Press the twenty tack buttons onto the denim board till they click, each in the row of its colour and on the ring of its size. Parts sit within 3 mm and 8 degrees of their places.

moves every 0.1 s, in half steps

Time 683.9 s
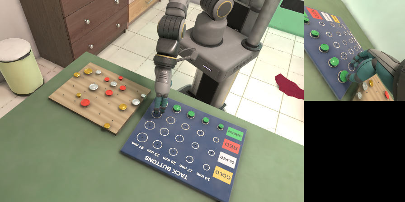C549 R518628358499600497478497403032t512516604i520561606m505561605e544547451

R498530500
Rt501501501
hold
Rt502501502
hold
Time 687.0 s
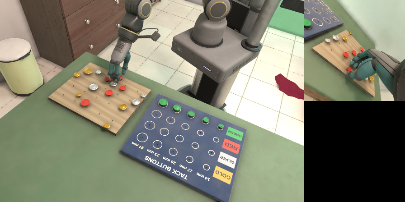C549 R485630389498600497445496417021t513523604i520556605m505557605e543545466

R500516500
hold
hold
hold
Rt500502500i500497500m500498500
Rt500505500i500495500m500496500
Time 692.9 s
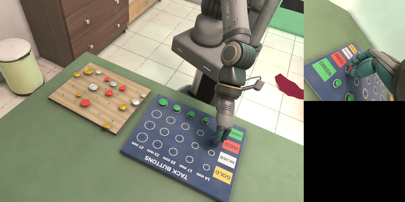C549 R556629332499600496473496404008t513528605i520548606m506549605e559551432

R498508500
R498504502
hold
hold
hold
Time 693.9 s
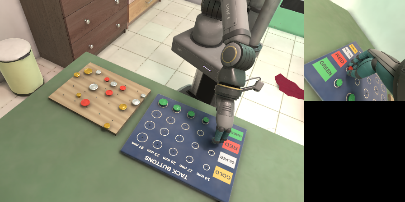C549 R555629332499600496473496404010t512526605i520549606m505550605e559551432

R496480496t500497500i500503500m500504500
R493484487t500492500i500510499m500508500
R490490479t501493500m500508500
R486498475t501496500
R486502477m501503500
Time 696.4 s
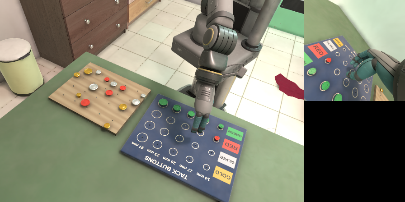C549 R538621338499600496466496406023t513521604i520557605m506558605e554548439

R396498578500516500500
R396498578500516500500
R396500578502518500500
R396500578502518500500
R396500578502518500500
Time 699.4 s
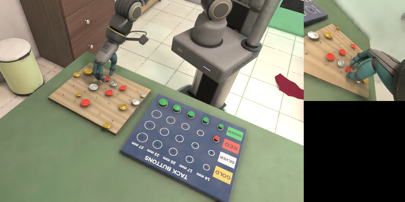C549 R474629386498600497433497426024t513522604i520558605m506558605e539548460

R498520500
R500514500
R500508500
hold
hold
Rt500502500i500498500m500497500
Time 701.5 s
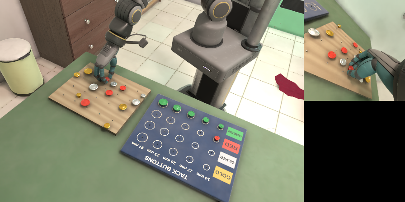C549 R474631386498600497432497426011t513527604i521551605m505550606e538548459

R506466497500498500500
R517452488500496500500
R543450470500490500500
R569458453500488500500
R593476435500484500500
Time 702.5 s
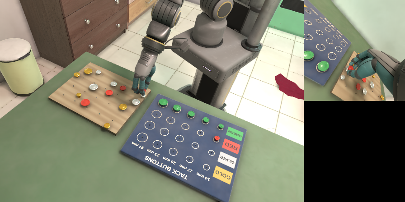C549 R506621364498600497447496415011t513527604i521551605m505550606e551543454

R614500423500484498500
R614500423500482498500
R612500421500482498500e510510461
R610502423500482500500e508512457
R604504428498484500500e508516457
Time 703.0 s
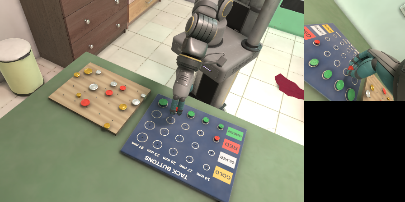C549 R531621347499600497458497409011t513527604i521551605m505550606e555545445

R595510435498484500500e508518457
R578518448498486500500
R558522460500486500500
R535526475500490500500
R517524490
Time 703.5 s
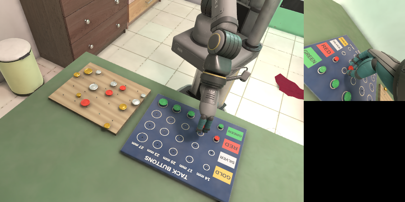C549 R545626338499600497467497406011t513527604i521551605m505550606e556548437

R504516496
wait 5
R498498502
hold
hold
R498504504
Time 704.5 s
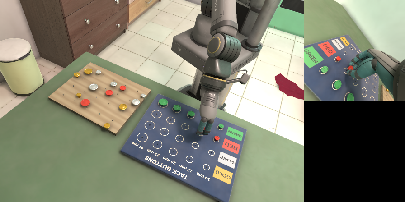C549 R545627337499600497467497406011t513527604i521551605m505550606e556549436

R498510504
R498514504
R498514502
R498510502
R498508502
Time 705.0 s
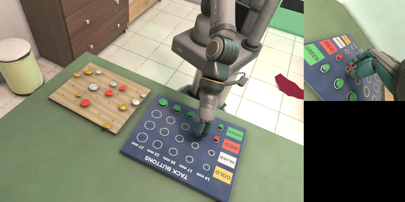C549 R545630338499600497467497406011t513527604i521551605m505550606e556549435

hold
hold
hold
R498498500t501503499m500498499
R498496500t500501500i500499500m500499500
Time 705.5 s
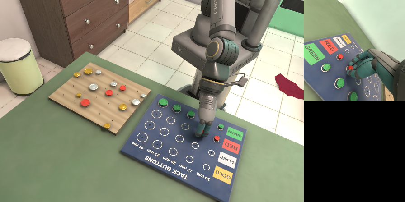C549 R545630338499600497467497406011t513527604i521551605m505550606e556549435

R498492500t500499500i500501500m500501500
R500488500t500499500i500502500m500502500
R498482500t500498500i500502500m500502500
R496480498t500498500i500503500m500503500
R491482489t500495500i500506500m500507500
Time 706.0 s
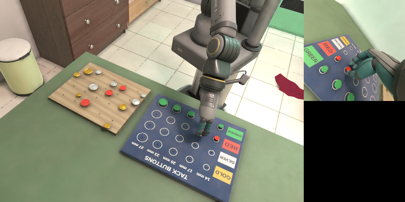C549 R545627337499600497467497406017t513524605i521554605m505553606e556549436

R488488481t500495500i500506500m500508500
R486498475
R486504477i499502500
R491510485m500500499
R495516493t500499500
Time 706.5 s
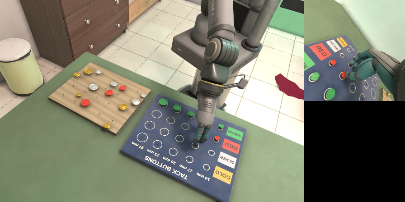C549 R543628333499600497467497406027t513520605i520559605m505560605e554552433

R498520500
R498524502
R498530502
R498534502
hold
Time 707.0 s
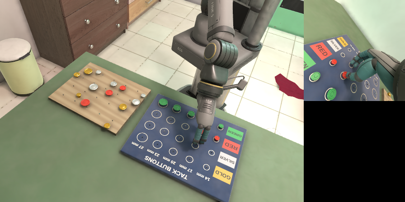C549 R543628333499600497468496405027t512520604i520559605m505559605e554552432

hold
R496534500t501498501
hold
Rt502497502
R496530500
R496510500
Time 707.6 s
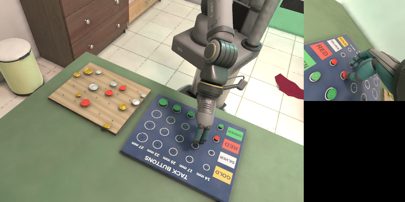C549 R543628333499600497468497405026t512520604i520559605m505559605e553553432

R496490500t501498501
R494476501498500502500t501498501
R489464507
R472460523498506502500t500501500
R452466539498516500500t500501500
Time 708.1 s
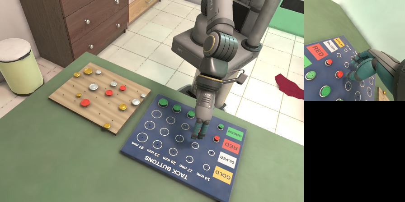C549 R540623335499600497466497406028t513519605i520559605m505559605e554551435

R426478559500528500500
R408486573500536500500
R397494582500544500500
R393498588500546500500
R393500588500548500500
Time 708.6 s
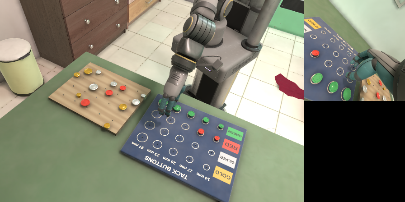C549 R520621351498600497441496420027t513520605i520559605m505559605e556545443

R390500589502548500500
R391498588500548500500
R393500588502546500500
R399502582500546500500
R408506573502546500500
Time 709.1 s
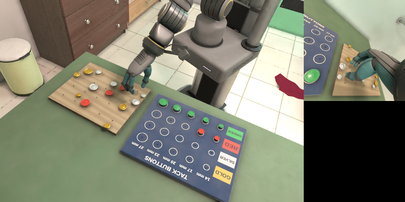C549 R498621369497600498417497445027t513520605i520559605m505559605e556543448

R426512561500542500500e486504501
R441518546500536500500
R463522530500526502500
R478522516502518502500
hold
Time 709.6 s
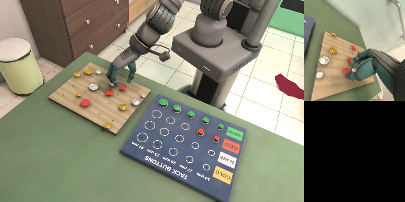C549 R488625377496600499406496465027t513520605i520559605m505559605e554544447

R496506504500504500500
hold
hold
R500500500
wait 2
R500502500
hold
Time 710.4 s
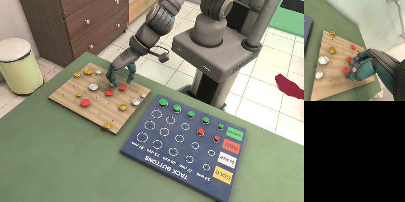C549 R488626377497600499406496466027t513520605i520559605m505559605e553544447

hold
R500500500
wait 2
R500508500
R500518500
R500526500
R500524502
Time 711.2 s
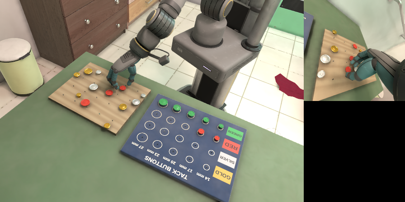C549 R488628377497600499406496466027t513520605i520559605m505559605e553545446

R498518502
R498514500
hold
R500504500
hold
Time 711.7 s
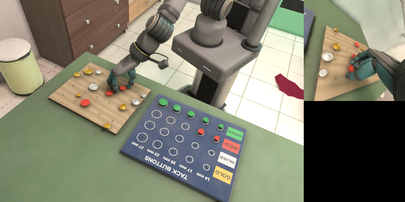C549 R488631377497600499406496466027t513520605i520559605m505559605e552546444

Rt500504500i500497500m500498500
Rt500506500i500495500m500496500
Rt500506500i500495500
Rt500505500i500494500m500496501
Rt500505500i500494500m500496500
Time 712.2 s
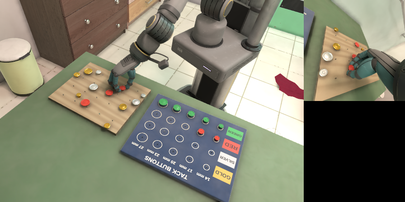C549 R488631377497600499406496466016t513525605i520554606m505555606e553546444

Rt500501500i500499500m500495500
Rm500494499
Rt500506498i500496498m500499499
Rt500508498i500495499
hold
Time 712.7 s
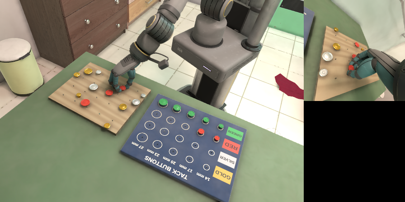C549 R488631377497600499406496466014t512526605i521552606m505553605e553546444

Rm500498499
hold
hold
R498492502
R500482500500498500500
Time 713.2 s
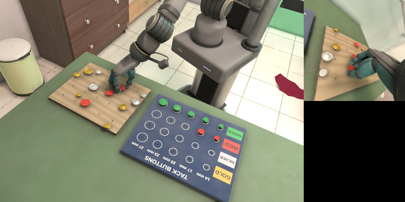C549 R488631377497600499406496466014t512526605i521552606m505553605e553546445

R504466496500494500500
R515454489500488500500t502506499
R537452474500480500500
R561458456500472500500
R585472438500466500500
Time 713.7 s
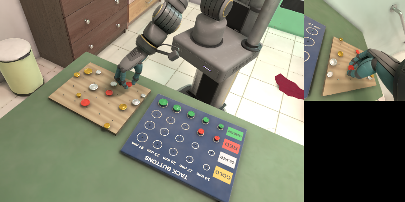C549 R495622372497600498411496454014t513526605i521552606m505553605e555543448

R598486429500464500500
R604496426500464500500
R604500424500464498500
R606500424500464498500
R602500426500464498500
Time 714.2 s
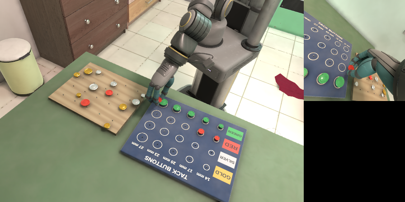C549 R517621356497600498427497432014t513526605i521552606m505553605e558543445

R598504429500464500500
R587510436500464500500
R571518449498468500500
R552524463498474500500
R532526477498480498500
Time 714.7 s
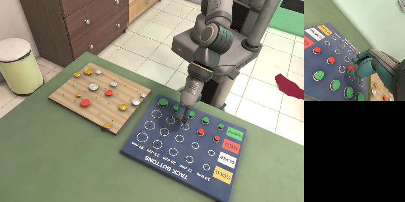C549 R534624344497600497445496417014t513526605i521552606m505553605e559546440

R515524489500486498500
R504516496
hold
hold
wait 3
R496498502
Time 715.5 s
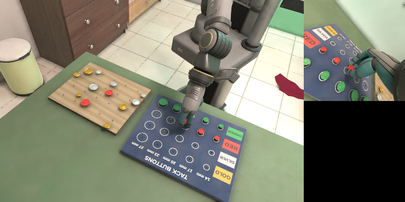C549 R535627343498600497449497414014t513526605i521552606m505553605e558547438

hold
hold
hold
R500504502t502506498i498495498m500499500
R500510502
R500516502
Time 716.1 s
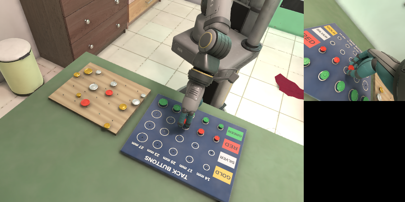C549 R535628343498600497449497414014t513526605i520552606m505553605e558547438

R500516502
R500512502
R500508500
R498504500
hold
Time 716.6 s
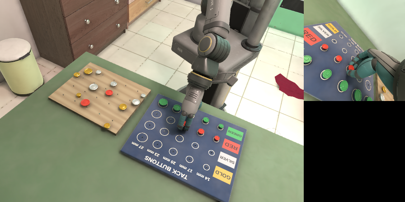C549 R535630343499600497449497414014t514526605i520553605m505553605e558548437

hold
hold
Rt500505499i500496500
R500496502t500502500i500499500m500499500
R500492502t500499500i500501500m500501500
R500488502t500499500m500502500
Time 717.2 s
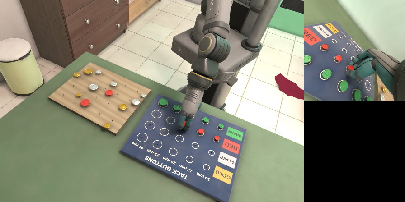C549 R535630343498600497449497414016t513525605i520553606m505553606e558548437

R498484500t500498500i500502500m500503500
R494480495t500497500i500502500m500503500
R487482489t500494500i500505500m500505500
R482488482e481510492
R478496478
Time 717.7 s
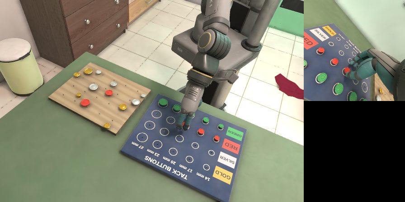C549 R534627341499600497449497414026t513520605i520558606m505559605e556548437

R480502480
R487510487
R495516493
R498522498
R500524502
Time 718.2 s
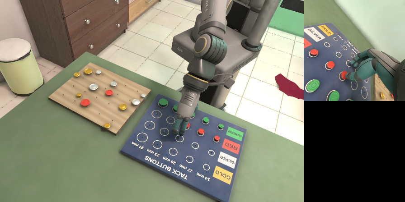C549 R532628338499600497449497414029t512518605i520559606m505560605e554550435

R498532502t500501499i500500499
R498534502
Rt501502500
R496534500500500502500t502502501
hold
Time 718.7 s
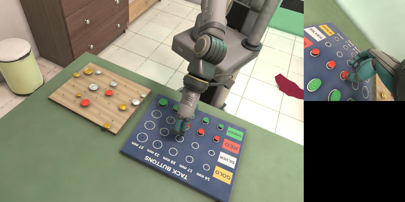C549 R532629339499600497449497414029t511518603i520559605m505560605e554551434

Rt503502501
hold
R494530499
R496510500t504502502
R494488499t504501502i500501501m500501500
R494476499
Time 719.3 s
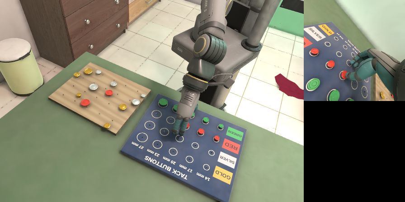C549 R531628339499600498449498414029t514519605i520560606m505560605e554551435

R490466503i500501500
R474462516498502502500t499499500
R453468529t498499499
R429476545500506500500
R410484555500506500500
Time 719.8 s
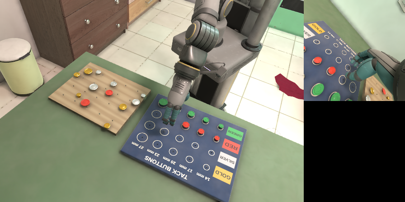C549 R523621344498600497447497415029t513519605i520560605m505561606e553548439

R399492562500508500500
R393498566500508500500
R393500566500508500500
R391500565500508500500
R393500566500508500500
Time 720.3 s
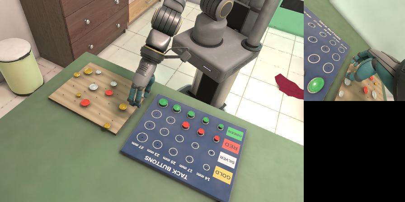C549 R500621357498600497443497418030t513518604i520560605m505561606e547547447

R393500566500510500500
R401502562500510500500
R410506555500508500500e461514528
R427514545500506500500
R442518536500506500500
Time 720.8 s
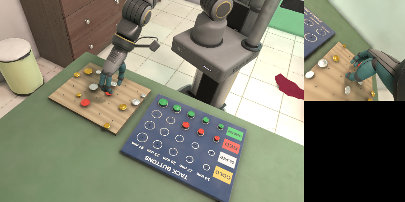C549 R481622369498600497438497422030t513518604i520560605m505561606e539549453

R464522522
R479520512500504500500
R491514505
hold
hold
hold
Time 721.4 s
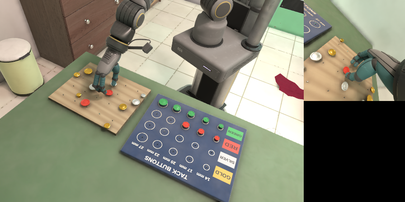C549 R477626372498600497436497423030t513518604i520560605m505561606e536551453

R500510500
R500518500
R500526500
R500524500
R502520500
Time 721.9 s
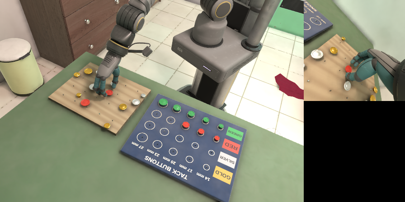C549 R477629372498600497436497423030t513518604i520560605m505561606e536552453

R500516500
hold
hold
hold
Rt500503500i500497500m500497500
Rt500505500i500495500m500495500
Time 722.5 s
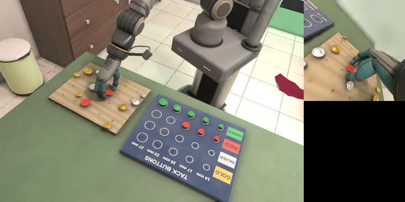C549 R478631371498600497436497423029t513519604i520560605m505560606e535552452

Rm500495500
Rt499504500i500495500m500494500
Rt499504500i500495500m500494500
Rt500502500i500495500m500494500
Ri500499499m500499499
